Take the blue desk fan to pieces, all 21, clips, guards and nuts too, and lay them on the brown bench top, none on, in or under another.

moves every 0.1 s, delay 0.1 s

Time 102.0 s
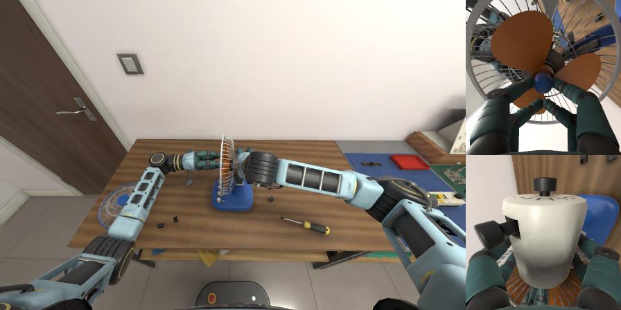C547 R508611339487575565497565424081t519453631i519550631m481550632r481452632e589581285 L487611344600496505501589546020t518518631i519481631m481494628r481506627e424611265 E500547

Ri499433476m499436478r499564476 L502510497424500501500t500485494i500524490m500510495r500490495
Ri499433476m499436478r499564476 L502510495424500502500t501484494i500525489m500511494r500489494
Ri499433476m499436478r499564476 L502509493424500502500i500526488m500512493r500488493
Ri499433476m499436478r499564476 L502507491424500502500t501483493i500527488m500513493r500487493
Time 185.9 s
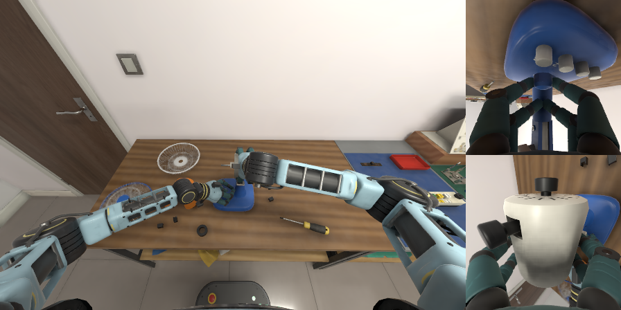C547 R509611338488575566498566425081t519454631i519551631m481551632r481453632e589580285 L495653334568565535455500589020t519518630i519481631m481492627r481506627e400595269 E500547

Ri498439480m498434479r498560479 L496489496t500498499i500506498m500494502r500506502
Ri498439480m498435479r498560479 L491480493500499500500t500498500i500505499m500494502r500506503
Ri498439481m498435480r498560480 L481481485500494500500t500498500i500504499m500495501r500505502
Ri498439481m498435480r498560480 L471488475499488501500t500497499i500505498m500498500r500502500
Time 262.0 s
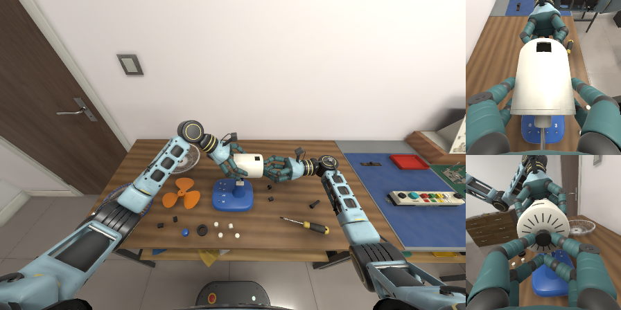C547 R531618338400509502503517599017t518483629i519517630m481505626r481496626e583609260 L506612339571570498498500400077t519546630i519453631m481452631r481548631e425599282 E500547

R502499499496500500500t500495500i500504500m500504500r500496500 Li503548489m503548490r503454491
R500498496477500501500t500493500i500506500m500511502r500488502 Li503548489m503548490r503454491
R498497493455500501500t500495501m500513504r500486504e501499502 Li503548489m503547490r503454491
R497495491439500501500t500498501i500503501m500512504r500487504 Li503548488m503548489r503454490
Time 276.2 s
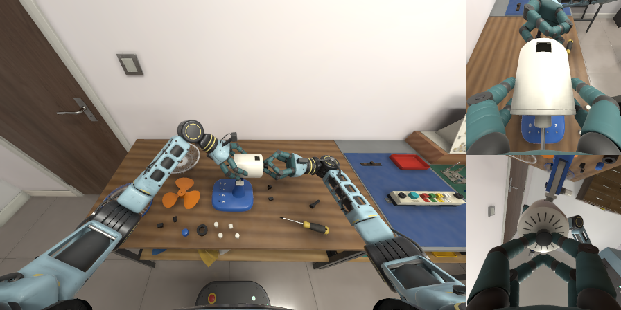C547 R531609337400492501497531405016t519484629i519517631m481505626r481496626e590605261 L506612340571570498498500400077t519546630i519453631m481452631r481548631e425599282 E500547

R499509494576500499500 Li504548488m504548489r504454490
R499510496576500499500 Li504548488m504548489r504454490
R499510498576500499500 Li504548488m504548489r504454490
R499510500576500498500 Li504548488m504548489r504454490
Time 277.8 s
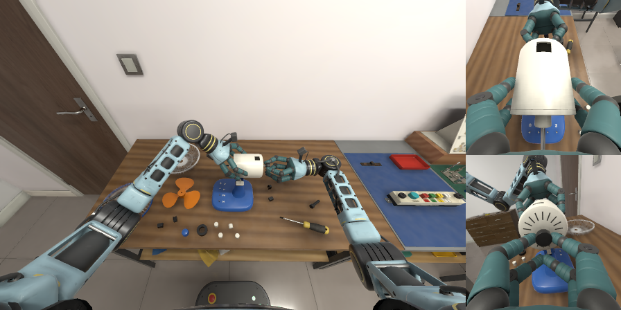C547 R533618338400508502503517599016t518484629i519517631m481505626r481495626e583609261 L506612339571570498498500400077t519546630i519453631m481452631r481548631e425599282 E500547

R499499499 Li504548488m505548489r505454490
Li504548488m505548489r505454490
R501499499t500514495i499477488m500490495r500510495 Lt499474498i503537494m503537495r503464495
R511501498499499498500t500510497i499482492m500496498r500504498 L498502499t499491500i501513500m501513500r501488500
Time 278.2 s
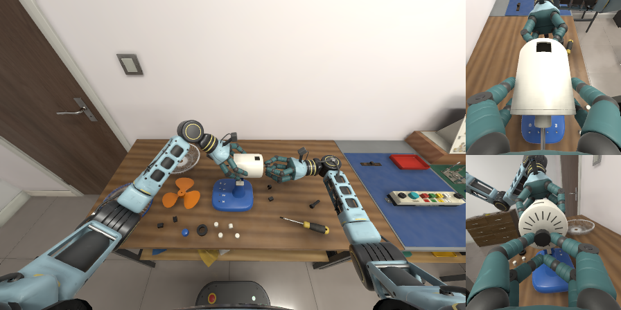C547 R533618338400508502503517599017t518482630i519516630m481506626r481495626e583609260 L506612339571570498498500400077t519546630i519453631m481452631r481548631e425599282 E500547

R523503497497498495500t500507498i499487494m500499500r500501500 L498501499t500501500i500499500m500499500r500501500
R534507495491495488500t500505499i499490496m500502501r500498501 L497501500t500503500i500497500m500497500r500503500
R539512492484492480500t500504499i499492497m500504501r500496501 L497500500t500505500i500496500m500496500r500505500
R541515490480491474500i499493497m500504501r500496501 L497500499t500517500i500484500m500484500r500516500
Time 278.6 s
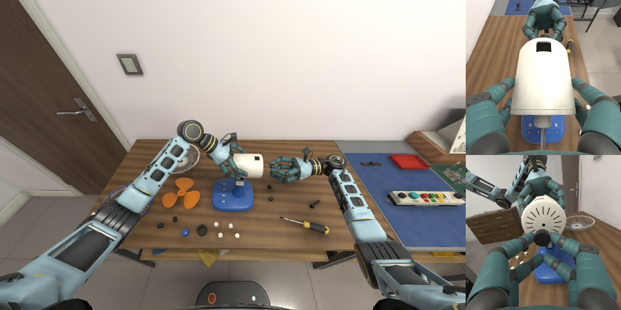C547 R539619337401513499502520598019t518481631i519516630m481507627r481493627e586607261 L506612339571571498497500400082t519549630i519450631m481449631r481551631e425599282 E500547

R542517488479491470500 L496499499t500518499i500486500m500486500r500518499
R542518488479492468500i499493497 L488500498t500510500i500491500m500492500r500511499
R542517487480494467500t500506498i499492497e519470517 L478502499t500500501m500499500r500501500
R542517488481495466500i499492497e519467516 L469504499t500497501r500496500
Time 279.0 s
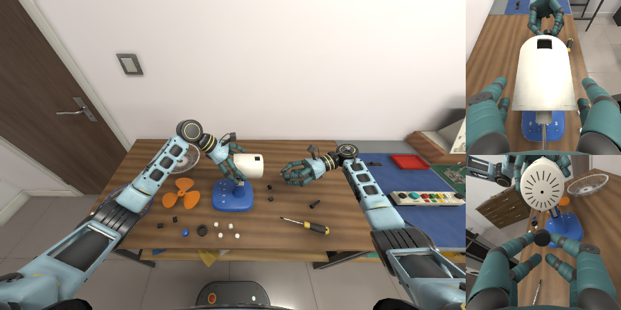C547 R553625333410541483502543590020t518481631i519517630m481511628r481490628e594599266 L504612339570571498497500400111t519566630i519437631m481436631r481567631e424599281 E500547

R542517488482497466500i499492497m500499500r500501500e518467515 L465503500
R542518488483498465500t500505499i499492498e514470514 L464503499
R541518488485499464500i499492498m500500501r500500501e511473512 L465502499
R541519487486500463500i499493498m500501500r500499500e507478510 L475501499
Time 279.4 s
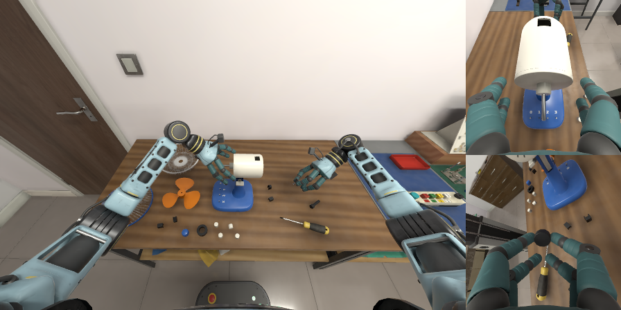C547 R568632329432566467518558579020t518481631i519517630m481510628r481490628e600589270 L494614340571571498497500400110t519563631i519436631m481436631r481563631e418599278 E500547

R541519487488501463500i499493497e505481508 L486500499
R541519487490502463500i499493498e504484507
R541519487492502462500i499493497
R540519487494502461500i498493497
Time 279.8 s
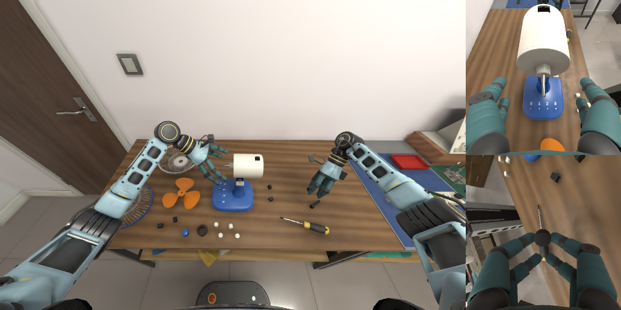C547 R581638325459580457540558571020t518481631i519517630m481511628r481489628e603582273 L488614340571571498497500400110t519563631i519436631m481436631r481563631e415599277 E500547

R540519487496502461500i498493498
R540519487498503461500i498493498
R539520487500503462500i498493498
R538521488502502462500i498493498
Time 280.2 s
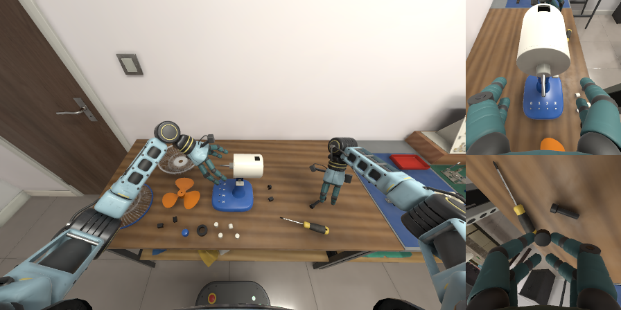C547 R598646320500587450567537565020t518481631i519518630m481511628r481489628e604580273 L488614340570571498497500400110t519563631i519436631m481436631r481563631e415599277 E500547

R535522488503501465500i498493498
R527527491503501473500i498493498
R516530494503500483500i498493498
R507527497i498493498
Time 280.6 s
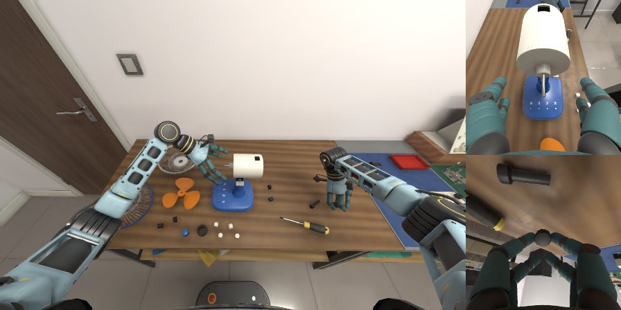C547 R611654316533581451577507563020t518482631i519518630m481511628r481489628e604582272 L488614340570571498497500400110t519563631i519436631m481436631r481563631e415599277 E500547

R501520498i498493498
R497513501501500499500i498493498
R495509503t500502499i498495499m500503501r500497501
R495506503i498496499m500504501r500496501
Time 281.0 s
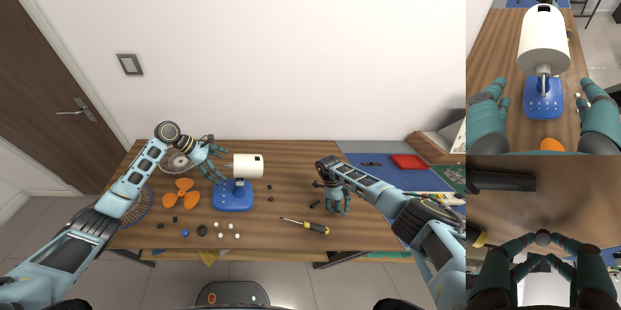C547 R613661316539579452578500563020t518482631i519518630m481511628r481489628e600585273 L488614340570571498497500400110t519563631i519436631m481436631r481563631e415599277 E500547

Ri498496499
Ri498496499m500502501r500498501
Ri498496499m500500501r500500501
Ri498495499
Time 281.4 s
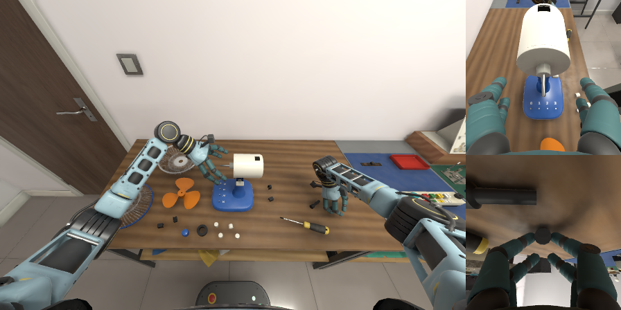C547 R612663317539579452578500563020t518481631i519518631m481515630r481486630e598586275 L488614340570571498497500400110t519563631i519436631m481436631r481563631e415599277 E500547

Rt500503499i498496499
R499499499t500501500i499498500 L503501499t500488500i500512500m500512500r500487500
Rt500499500i500500499 L509502499
R499498500t500498500i500502500m500503500r500497500 L513503499t500489500i500511500m500511500r500488500
R499498500t500496500i500504500m500505500r500495500 L513503499t500489500i500511500m500510500r500488500
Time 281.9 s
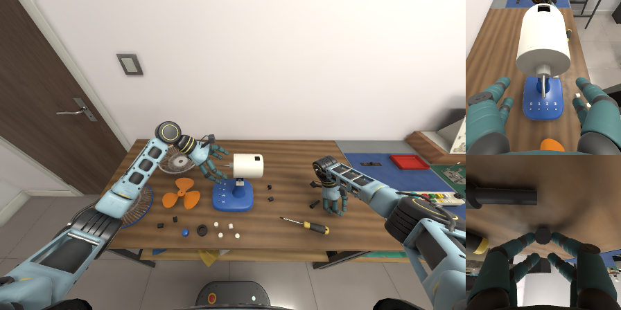C547 R612663317539579452578500563021t518481631i519518631m481514630r481486630e599586275 L488614340570571498497500400098t519557631i519442632m481442632r481557631e415599277 E500547

R498490500t500490500i500511500m500513500r500487500 L510503499t500488500i500511500m500511500r500488500
R498476499500500501500t500479500i500522500m500524501r500476501 Lt500489500i500511500m500511500r500488500
R491466500500503506500t500469500i500531500m500534501r500466501 Lt500489500i500511500m500510500r500488500
R480464504500509514500t500470500i500531500m500534501r500466501 Lt500488500i500511500m500511500r500488500
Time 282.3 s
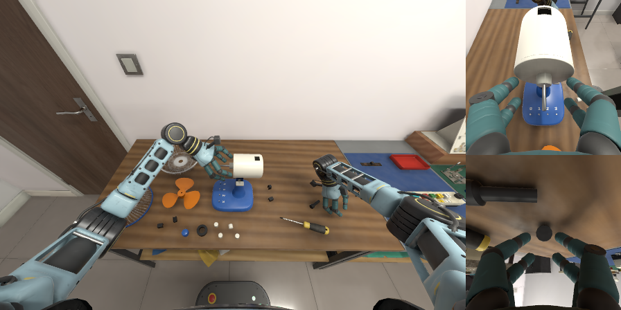C547 R611660317539579452578500563042t518470631i519528631m481526630r481474630e600584274 L493616340570571498497500400068t519541631i519457631m481456632r481541631e417600277 E500547

R469468507500514521500i500522500 Lt500489500i500511500m500511500r500489500
R462471510500517526500r500487499 Lt500495500i500500499m500511500r500495500
R458473511500518528500m500505499 Lt500497500m500505500r500496500
R457474511500518529500 Li500502499m500502499
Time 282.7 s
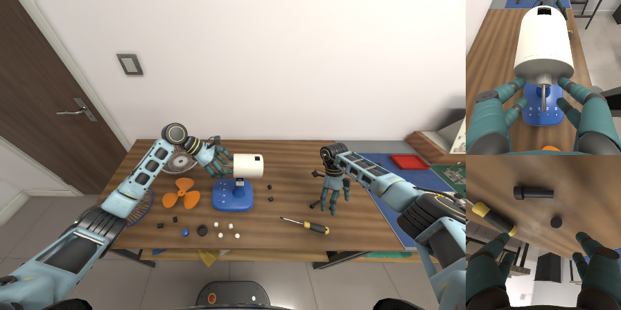C547 R605651319521584450583512555099t518441631i519557632m481557632r481443632e603581274 L493616340570571498497500400047t519529631i519466632m481467632r481530631e418600278 E500547

R456474511500519530500 Lt500495498i500510499m500505498r500493498
R456475511501519530500 Lt500493498i500513499m500508498r500491498
R456475510500519530500 Li500511499r500492498
R456476510500519530500 Lt500503501i500502501m500499501r500503501
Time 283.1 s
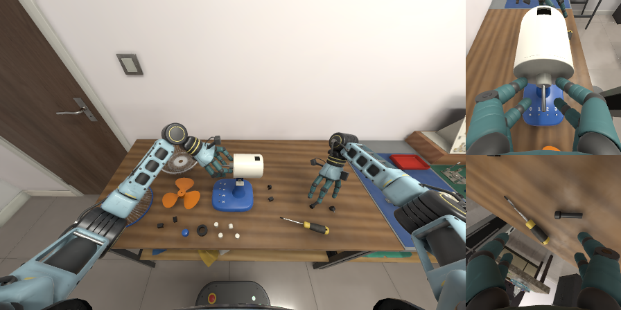C547 R588641324477584451583543536103t518440631i519560631m481560631r481440631e602580275 L493616340570571498497500400037t519524630i519471630m481474630r481524630e418600278 E500547

R456476510500519530500
R456476510500519530500
R455476510500519530500e501510493
R455476510500519530500 Lr500502500
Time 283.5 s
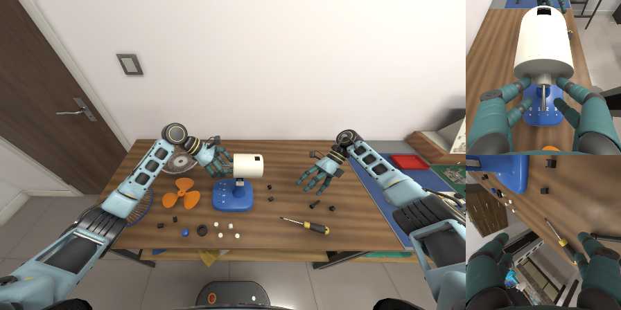C547 R575634328446573459572566522104t518440631i519560631m481560631r481440631e601583274 L493616340570571498497500400036t519526631i519474631m481474631r481525631e418600278 E500547

R456476510499519530500 Li500499500
R455476510499519531500
R455477510499519531500
R455477510499519531500 Li500498500
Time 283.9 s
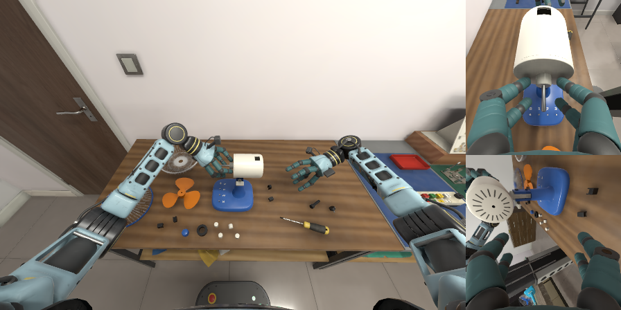C547 R558624332415547476546588508104t518440631i519560631m481560631r481440631e602587270 L493615340570571498497500400037t519527631i519473631m481473631r481527631e418600278 E500547

R455477510499519531500
R455477509499519531500
R462482508499516526500
R476489504
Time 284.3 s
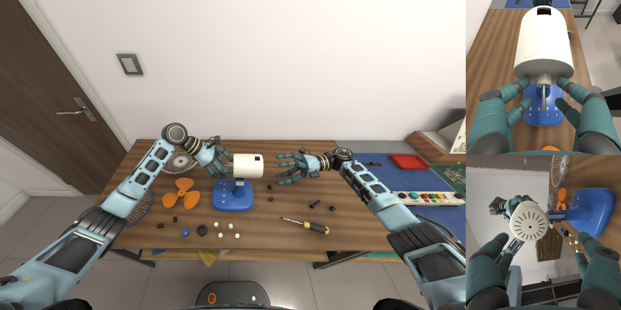C547 R542616337401514495514599501104t518440631i519560631m481560631r481440631e600595264 L493615340570571498497500400038t519527631i519472631m481473631r481527631e418600278 E500547

R489495502500505508500 Li500500501
Li500501500
hold
hold
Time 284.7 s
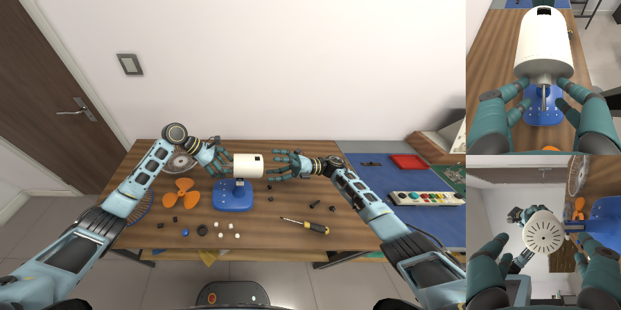C547 R537613338400500503500600500104t518440631i519560631m481560631r481440631e597599261 L493615340570571498497500400039t519527631i519472631m481473631r481527631e418600278 E500547

hold
Li500501500
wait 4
R500499498
hold
hold
hold
Lt500494500i500506500m500506500r500494500
Lt500488500i500512500m500512500r500488500
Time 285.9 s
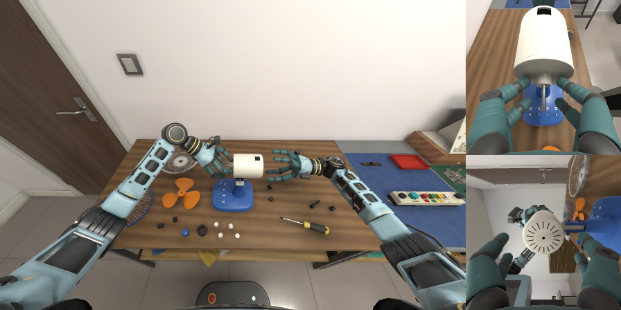C547 R537613338400500503500600500104t518440631i519560631m481560631r481440631e597600261 L493615340570571498497500400038t519527631i519473631m481473631r481527631e418600278 E500547

Lt500488500i500512500m500512500r500488500
Lt500489500i500512500m500511500r500488500
Lt500492496i500513494m500513494r500488495
Lt500479488i500532480m500530481r500471482
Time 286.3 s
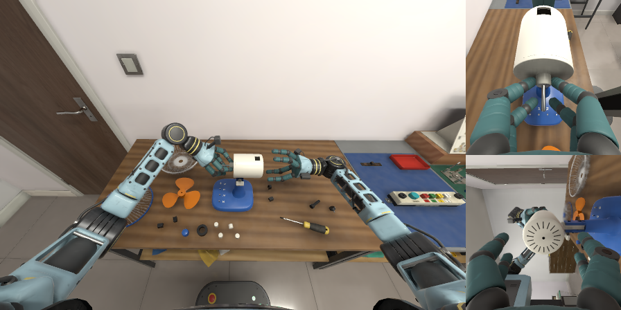C547 R537613338400500503500600500104t518440631i519560631m481560631r481440631e597600261 L493615340570571498497500400019t519518632i519482632m481485631r481515631e418600278 E500547

Lt500471481i500543467m500537470r500464471
L499500499t500476487i500536477m500523484r500477484
Lt500482491i500527485m500515491r500485491
L499500499t500484493i500524488m500512493r500488493
hold
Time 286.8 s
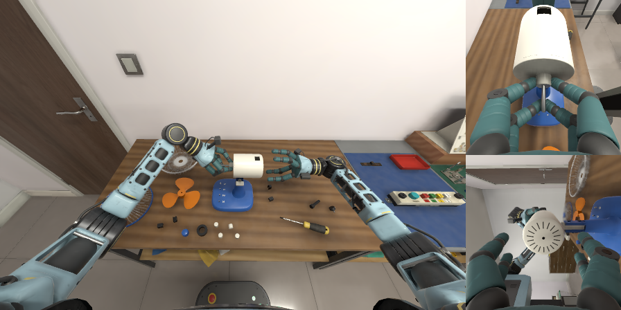C547 R537613338400500503500600500104t518440631i519560631m481560631r481440631e597600261 L493616340570571498497500400017t519517630i519484630m481495626r481506626e418600278 E500547

hold
R488499499
R478499499
R471499499
R471499499
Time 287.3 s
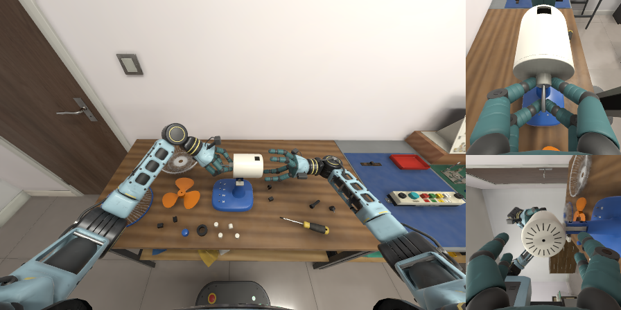C547 R533613338400500503500600500104t518440631i519560631m481560631r481440631e596600261 L493616340570571498497500400017t519517630i519484630m481495626r481506626e418600278 E500547

R472499499
R474499499
R478500499
R484500499
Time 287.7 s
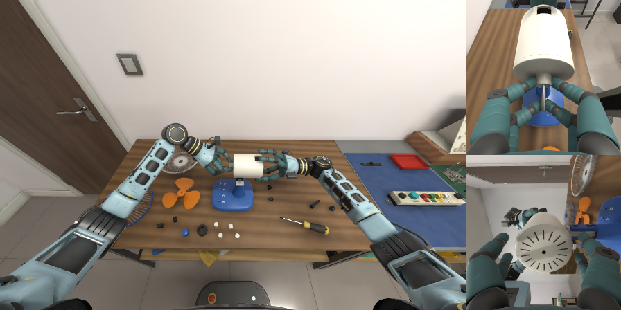C547 R524613339400500503500600500104t518440631i519560631m481560631r481440631e594602262 L493616340570571498497500400017t519517630i519484630m481495626r481506626e418600278 E500547

hold
hold
R498499499
R499499499
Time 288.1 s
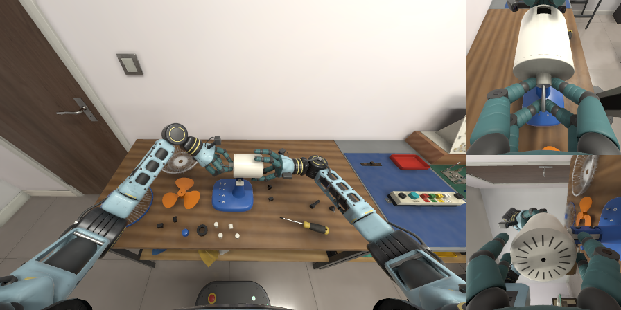C547 R521613339400500503500600500104t518440631i519560631m481560631r481440631e592603262 L493616340570571498497500400017t519517630i519484630m481495626r481506626e418600278 E500547

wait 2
Rt500512500i500489500m500488500r500512500
hold
Rt500511500i500489500m500488500r500511500
Rt500511500i500489500m500489500r500511500
Rt500505500i500490500m500495500r500505500
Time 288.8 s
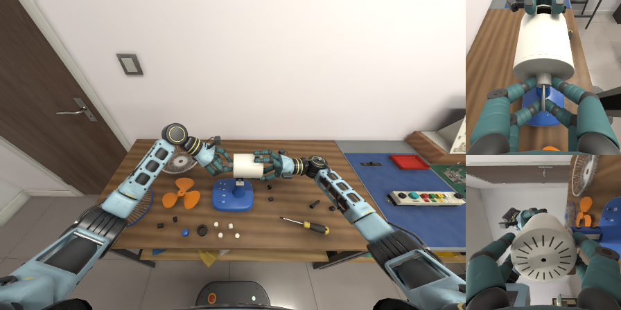C547 R521613339400500503500600500082t518452631i519550631m481549631r481451631e592603262 L493616340570571498497500400017t519517630i519484630m481495626r481506626e418600278 E500547

Rt501500500i500500499m500499500r500501500
Rt500517499i500475498m500473498r500525498 Lt500482492i500527485m500515491r500485491
Rt500535494i500450488m500449487r500550487 Li500527486m500514492
Rt500546486i500435473m500435472r500564472 Lt500484493i500525487m500512493r500488493
Rt500545487
R501500499t499542488i500438475m500437474r500560475
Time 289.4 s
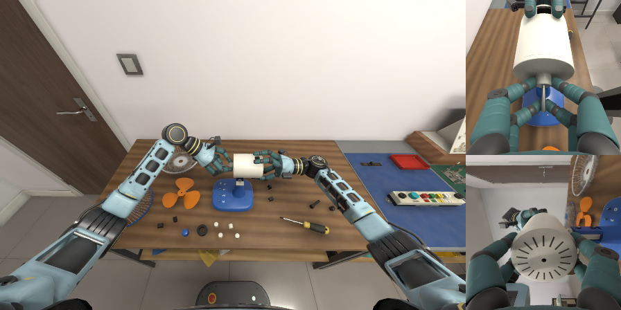C547 R521613339400500503500600501073t520456631i519546631m481546631r481456631e592603263 L493616340570571498497500400017t519517630i519484630m481495626r481506626e418600278 E500547

R503500499t499539490i500441479m500441478r500557478
R505500499t499536492i500444482m500444481r500554481 Lt499482492i501527485m500515491r500485491
R508500499t499535493i500446484m500446483r500552483 Lt499478490i501533480m500520487r500480487
R510500499t499534493i500447485m500447484r500551484 Lt500475487i500537475m500524482r500475482
R511499499t499533494i500448486m500448485r500550485 Li500536476m500523483r500476483
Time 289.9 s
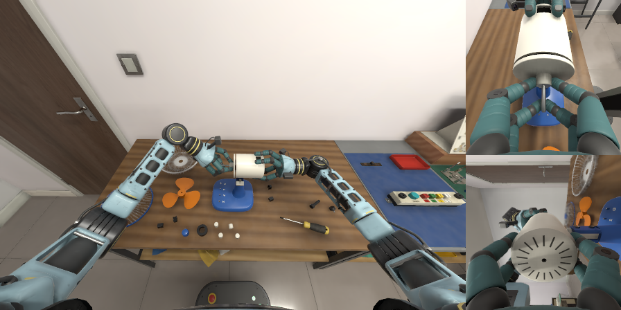C547 R522613339400500503500600500074t520456631i519546631m481546631r481456631e593602262 L493616340570571498497500400017t519517630i519484630m481495626r481506626e418600278 E500547

R510499499i500449486r500549485 Lt500475487m500524483
Lt500480491i501530483m500517489r500482489
Lt500484494i501524488m500511494r500488494
hold
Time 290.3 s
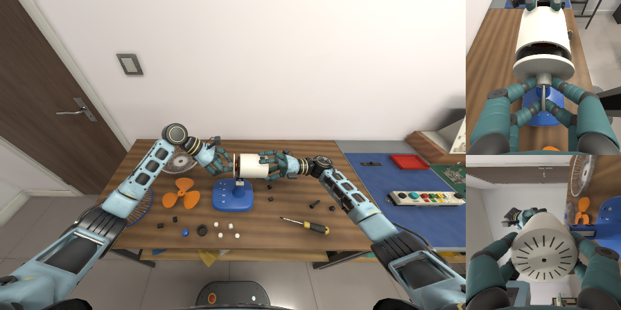C547 R525613339400500503500600500074t520456631i519546631m481546631r481456631e594602262 L493616340570571498497500400016t519517630i519484630m481496626r481506626e418600278 E500547

hold
R512499498i501449487m501449486r501549486 Lm500512493r500487493
R524499498
R534499498
R536499498
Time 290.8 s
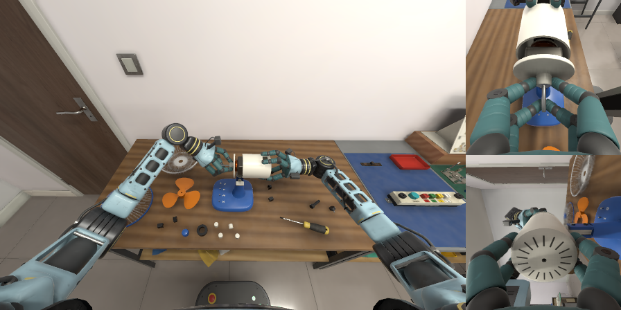C547 R528613338400500504500600500074t520456631i519546631m481546631r481456631e595601261 L493616340570571498497500400017t519517630i519484630m481495626r481506626e418600278 E500547

R537499498i501448486m501449485r501549486
R537499498500500499500 Li501524487
R539500499500500496500i501449486m501449485r501549486 Li501524487
R540503499500500491500
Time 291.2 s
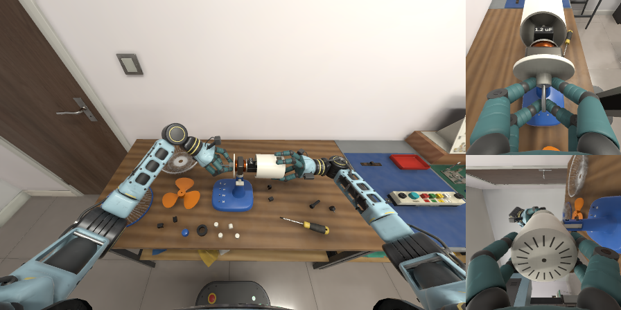C547 R541613338400500504500600500074t520456631i519546631m481546631r481456631e598599260 L493616340570571498497500400017t519517630i519484630m481495626r481506626e418600278 E500547

R543507501500500482500
R545511502500500474500i501449487m501449486r501549486
R547514503500499469500i501449487m501449486r501549486
R548515503499500467500i501449487m501449486r501549486
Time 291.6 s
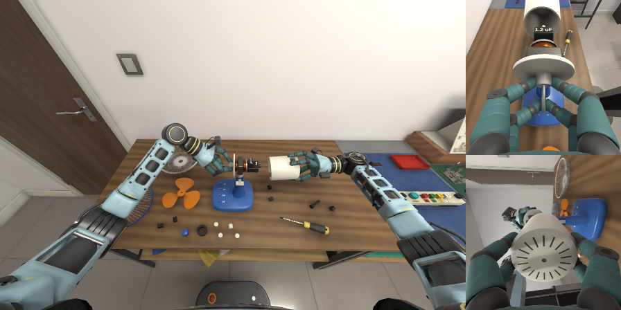C547 R556616338401517504517599500074t520456631i519546631m481546631r481456631e604593261 L493616340570571498497500400017t519517630i519484630m481495626r481506626e418600278 E500547

R549515503499500466500i501449486m501449485r501549486
R548515503499500466500i501449486m501449485r501549486
R548515504500500466500i502449487m501449486r501549486
R548515504500500466500i502449487m502449486r502549486
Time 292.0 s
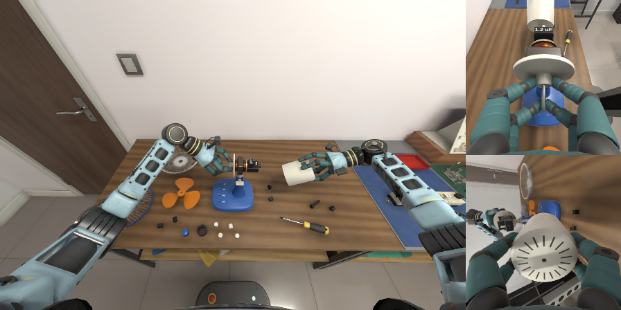C547 R572622339415552503552585499074t520456631i519546631m481546631r481456631e609584262 L493616340570571498497500400017t519517630i519484630m481495626r481506626e417600278 E500547

R548515504500500466500i502449487m502449486r502549486
R548515504500500466500i502449486m502449485r502549486
R547516504500500466500i502449486m502449485r502549486
R546516504500499466500i502449486m502449485r502549485
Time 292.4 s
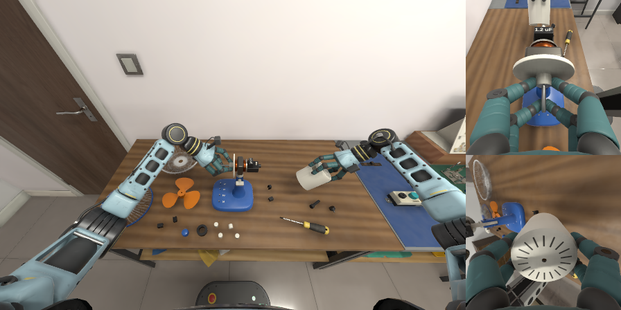C547 R589628341441580502580559498074t520456631i519546631m481546631r481456631e612578264 L493616340570571498497500400017t519517630i519484630m481495626r481506626e417600278 E500547

R546516504500499466500i502449487m502449486r502549486
R545517503499499466500i502449487m502449486r502549486
R541520503500500469500i502449487m502449486r502549486
R534524503500500474500i502449486m502449485r502549486
